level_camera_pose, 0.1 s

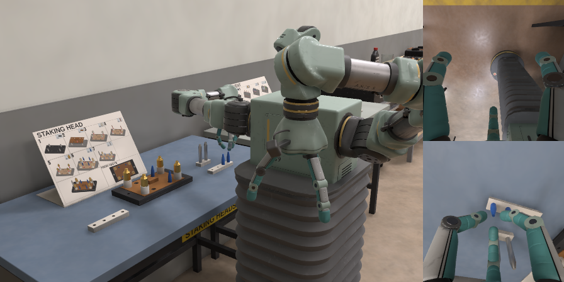R 65 607 1867, 0 100 0, -78 0 -63, 26, tips 0 -21 146, 18 10 146, -18 10 146. L 149 332 721, 0 100 0, -99 0 14, 142, tips 0 82 147, 71 -41 147, -71 -41 147. Base. Camera 698, -1 30 95, 100 2 0
R516652717500600500422500437026t500500500i500500500m500500500 L537583430500600500401500514142t500500500i500500500m500500500 B500500500

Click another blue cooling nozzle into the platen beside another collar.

R516654717500600500423500437026
